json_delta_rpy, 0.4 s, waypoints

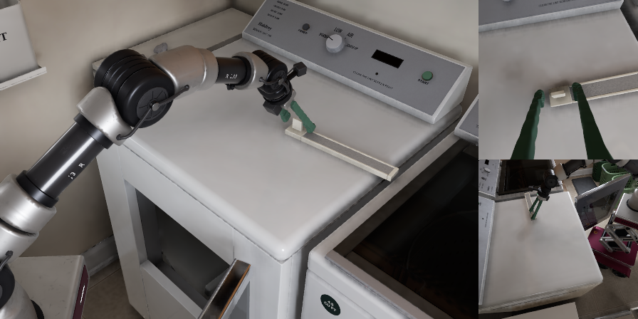R 662 521 992, 39 43 -81, 74 -68 0, 60. Camera 450 -563 1763, 4 77 -63, 100 -6 0

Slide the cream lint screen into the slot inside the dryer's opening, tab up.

{"arm": {"position": {"x": -0.5, "y": 0.8, "z": 0.2}, "grip": 0.21}}
